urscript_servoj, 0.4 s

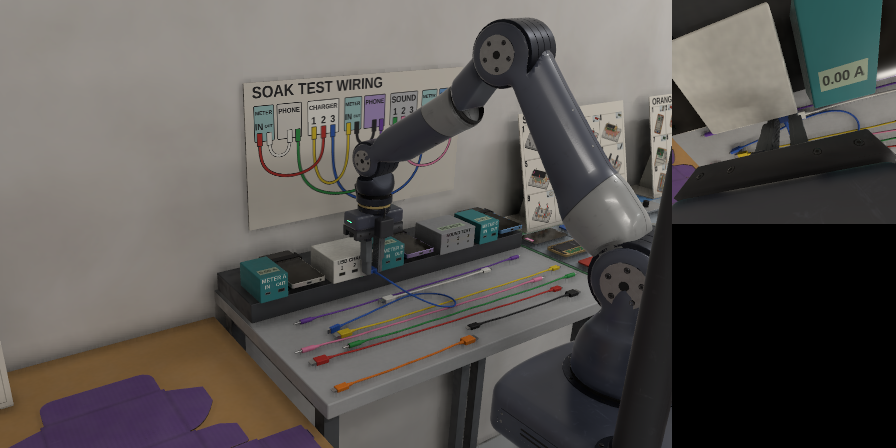R joints -12 44 79 0 56 12, 546 108 66, 0 0 -100, -1 -100 0, 15. Torso joints 524. Base. Camera -380 798 591, 78 -51 -35, -54 -84 1
servoj([-0.2145, 0.7722, 1.3825, 0.0062, 0.9849, 0.2167])
rq_move(220)
set_torso([0.524])
set_base([0.000, 0.000, 0.0000])

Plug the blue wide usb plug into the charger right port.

servoj([-0.2132, 0.7681, 1.3897, 0.0063, 0.9808, 0.2142])
rq_move(185)
